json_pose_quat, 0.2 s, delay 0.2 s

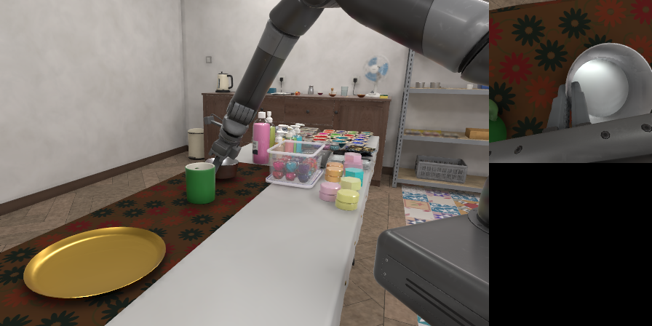R 761 283 741, 42 26 -87, 73 -66 15, 6. Camera -191 545 1025, 90 -34 -26, -35 -93 1
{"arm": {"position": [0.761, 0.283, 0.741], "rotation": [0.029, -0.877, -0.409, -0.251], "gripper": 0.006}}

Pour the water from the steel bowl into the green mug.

{"arm": {"position": [0.748, 0.294, 0.795], "rotation": [0.028, -0.877, -0.409, -0.252], "gripper": 0.000}}
